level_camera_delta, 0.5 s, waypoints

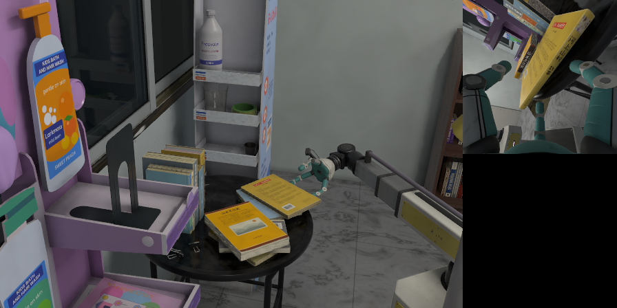R 266 866 1560, -76 14 -63, 11 99 9, 104, tips 0 -60 147, 53 31 146, -51 30 147. Camera 915, 1 44 90, 100 -1 0

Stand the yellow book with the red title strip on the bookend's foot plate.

R459503466499502502501t500500500i500500500m500500500
